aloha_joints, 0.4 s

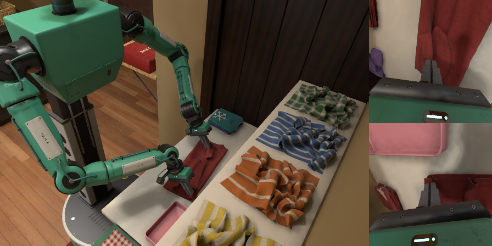R joints 33 5 -74 78 5 -69 157, 560 82 821, 52 7 -85, -84 -11 -53, 3. L joints 2 52 -42 111 10 -58 -27, 469 343 843, 52 8 -85, -84 -11 -53, 2. Torso joints 824. Base. Camera 950 -490 1812, -45 60 -66, 78 62 3
[0.028, 0.914, -0.728, 1.941, 0.167, -1.015, -0.469, 0.02, 0.584, 0.092, -1.292, 1.356, 0.080, -1.205, 2.732, 0.03, 0.824, 0.000, 0.000, 0.000]

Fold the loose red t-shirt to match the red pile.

[-0.073, 0.873, -0.717, 1.904, -0.055, -0.923, -0.368, 0.05, 0.508, 0.086, -1.255, 1.349, -0.091, -1.142, 2.755, 0.05, 0.825, 0.000, 0.000, 0.000]
